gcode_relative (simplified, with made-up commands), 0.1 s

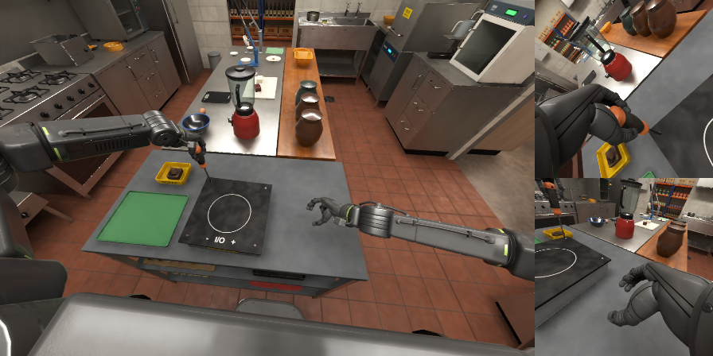R 417 -117 172, -10 51 -85, 98 21 1, 44, tips 13 11 105, 20 68 105, 6 68 105, -8 34 55, -18 33 50. L 579 306 257, -3 0 -100, -99 13 3, 25, tips 13 -19 104, 20 -56 105, 5 -58 105, -9 -36 47, -18 -35 43. Base. Head 6 51. Camera 129 8 722, 62 6 -78, 10 -99 0

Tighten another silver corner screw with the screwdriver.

T2 G91 G1 X0.0 Y0.3 Z0.0 A0.1 B0.0 C11.7 S10.2
